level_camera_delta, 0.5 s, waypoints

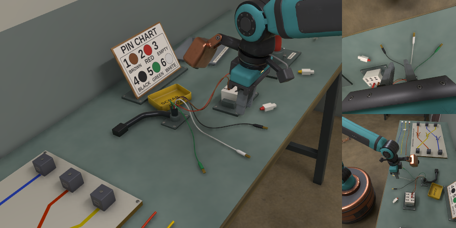R 123 493 740, -13 99 12, -61 2 -79, 26. Camera 589, -6 56 83, 99 10 0

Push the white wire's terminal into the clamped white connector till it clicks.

R482529448472492462500
